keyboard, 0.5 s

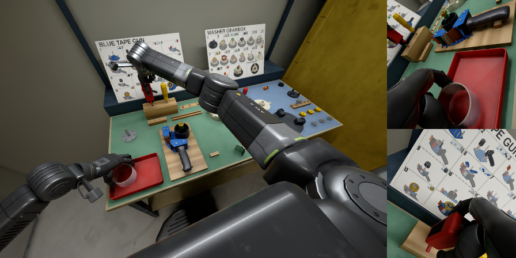R -233 394 579, 0 100 0, -33 0 94, 64, tips 15 8 125, 24 86 126, 6 87 126, -10 40 66, -21 39 60. L -281 524 192, 0 100 0, -44 0 -90, 77, tips 15 -1 124, 24 -92 125, 6 -92 125, -9 -42 61, -21 -40 55. Base. Head -22 51. Camera 578, 0 78 63, 100 0 0

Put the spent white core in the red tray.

R> f13 L> f10 z12 thumb 0 11 0 index 1 -9 -1 middle 0 -8 0 ring 0 0 2 little 0 0 2
